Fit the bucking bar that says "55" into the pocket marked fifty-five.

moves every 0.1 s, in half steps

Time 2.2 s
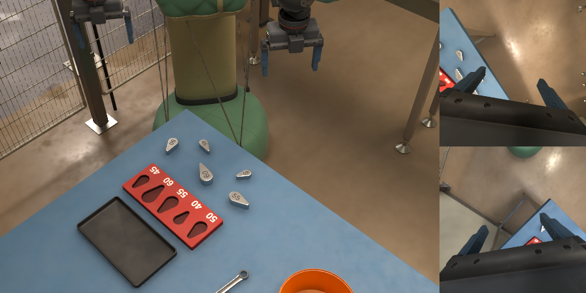C548 R423699515500600500599500511110e309662566 L535706492500600500599500512110e636667565

R502496502 L502498502500500500488
R502496502 L495500492500496500500
L486504477500492500476
L470512447500484500500
L452522416500476500489
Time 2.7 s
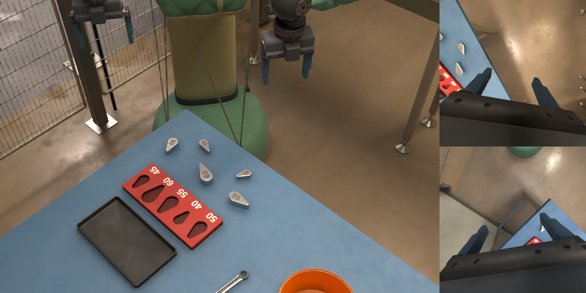C548 R423699515500600500599500511110e309662566 L531708484500600501598500520076e632667561

L440526397498470500500e416508423
L438526393498468500488e410508425
R502496504 L440526395498468500500e404510426
L438528395498468500489e397518428
L440532397498468500500e393520431
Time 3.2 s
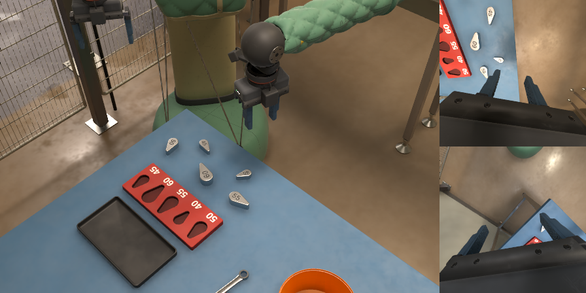C548 R423699515500600500599500511110e309662566 L514716456500600501589499546052e610669543

L442540397498466502500e393524437
L447550404498468502500
L449564408496468500500
L460578429496468500500
L474582454498468500500
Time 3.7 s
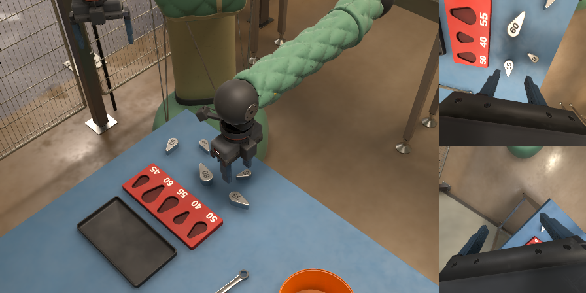C548 R423699515500600500599500511110e309662566 L501732433500600501572500570052e586676530

L490572479498474500500e459544483
L498550494498482500500e475532490
L502524500498490500500e482518495
L502508502
hold
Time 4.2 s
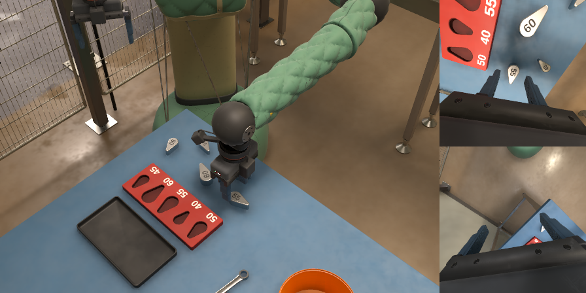C548 R423699515500600500599500511110e309662566 L500742431500600500563500578052e583682528

hold
hold
L502496502
hold
L504494504
L504494506
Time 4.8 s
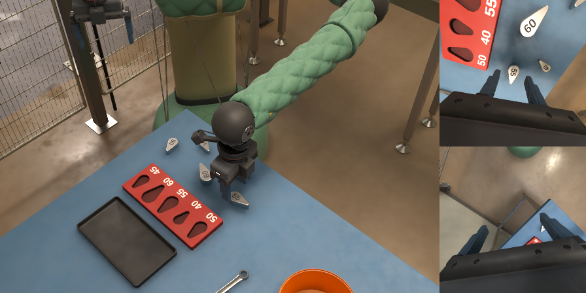C548 R423699515500600500599500511110e309662566 L500742431500600500563500578052e583681528

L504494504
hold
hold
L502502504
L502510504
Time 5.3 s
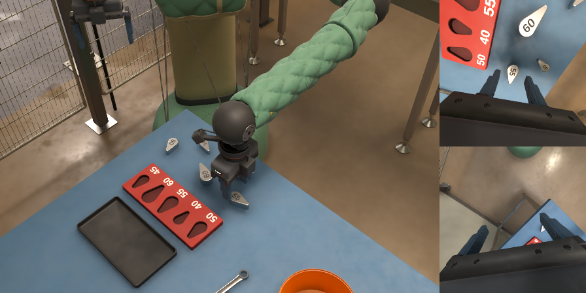C548 R423699515500600500599500511110e309662566 L501742432500600500563500577052e583681529

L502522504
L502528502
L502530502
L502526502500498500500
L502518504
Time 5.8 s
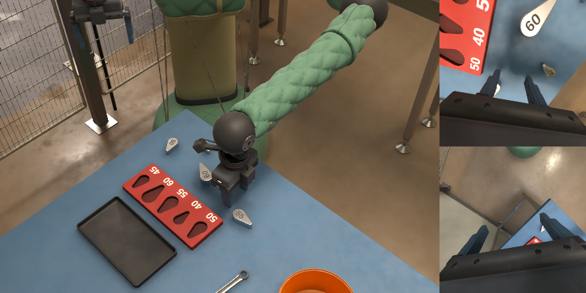C548 R423699515500600500599500511110e309662566 L501750431500600500563500578052e583686528

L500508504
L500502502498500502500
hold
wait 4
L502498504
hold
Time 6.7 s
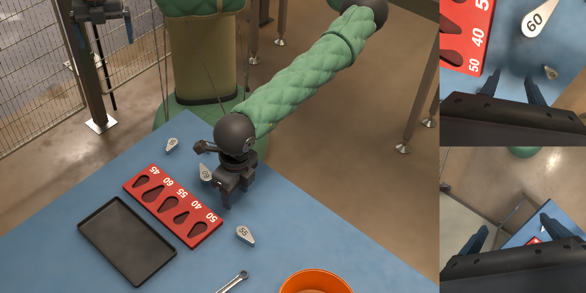C548 R423699515500600500599500511110e309662566 L500751432500600500563501578052e583687529

L502498502
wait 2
L502486502
L502474500
Re505506492 L503460488500502500500e471486490
L504456474500506500500
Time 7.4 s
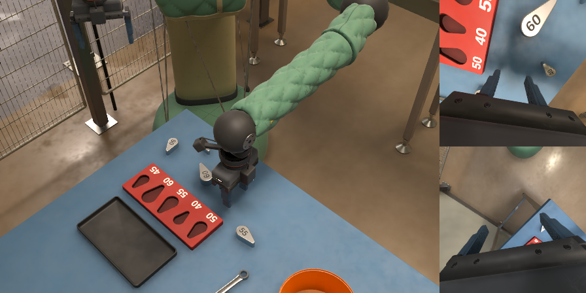C548 R423699515500600500599500511110e309662566 L501747430500600500563501578052e583685528

L507464456500512500500
L508484446500518500500
L511496441500520500500
L509498439500520500500
L511504441500520498500
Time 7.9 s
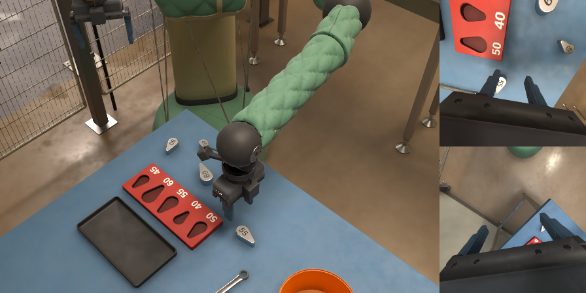C548 R423699515500600500599500511110e309662566 L502743416499600501574500568052e570684525

L510512447498518498500e403518480
L507524464498514500500e419522486
L506530480498508500500
L504528494498504500500
L504516500
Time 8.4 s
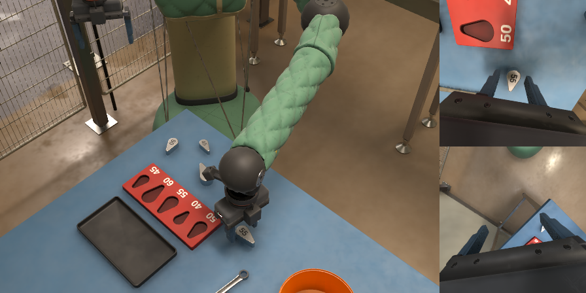C548 R423699515500600500599500511110e309662566 L503749407500600501580500560052e559687522

L502506504
hold
L502498504
hold
hold
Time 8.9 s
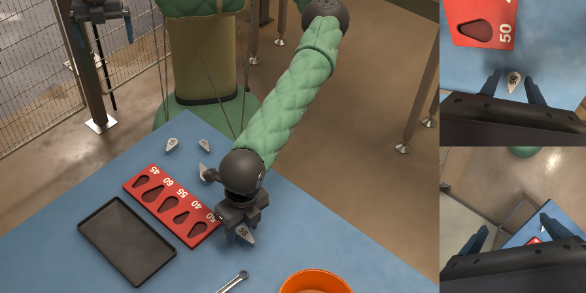C548 R423699515500600500599500511110e309662566 L503751407500600500580500559052e559688522

L502496504
L504496504500500500492
L506496506
L506498506500500500460
L504498506500500500460
L502498504500500500490
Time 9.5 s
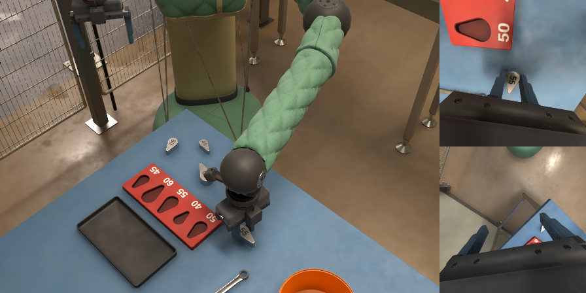C548 R423699515500600500599500511110e309662566 L504751408500600500580500559029e560688523

L502498504500500500490
L502498504500500500490
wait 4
L502484504
L500468504500502500500
L491442507500510500500
L481428515500524500500
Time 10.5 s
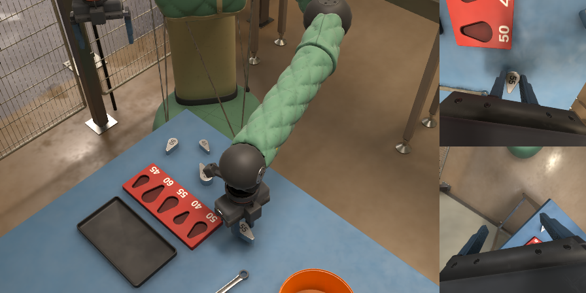C548 R423699515500600500599500511110e309662566 L503746408500600501582499557029e560686523

L462434525498544500500e472476496
L445452534500560500500e468484497
L433476539500568500500e460496493
L427490540500570502500e460504493
L425494540500572502500
